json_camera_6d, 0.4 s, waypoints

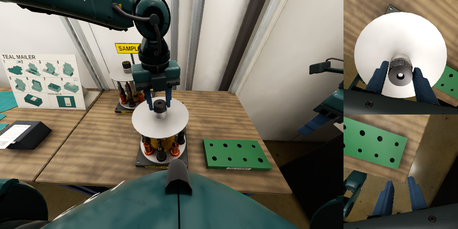R 379 37 317, 0 69 72, 88 -34 32, 26. L -38 -32 357, 0 69 72, 97 -18 17, 43. Base. Camera 483, 0 -69 -72
{"right": {"position": [0.379, 0.037, 0.317], "rotation": [-0.473, -0.637, 0.609, 0.881, -0.344, 0.323], "gripper": 0.026}, "left": {"position": [-0.038, -0.032, 0.357], "rotation": [-0.249, -0.702, 0.667, 0.969, -0.180, 0.172], "gripper": 0.043}, "base": [0.000, 0.000, 0.000]}

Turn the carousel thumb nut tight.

{"right": {"position": [0.379, 0.036, 0.318], "rotation": [-0.473, -0.637, 0.609, 0.881, -0.345, 0.323], "gripper": 0.026}, "left": {"position": [-0.039, -0.034, 0.356], "rotation": [-0.255, -0.700, 0.667, 0.967, -0.185, 0.176], "gripper": 0.064}, "base": [0.000, 0.000, 0.000]}
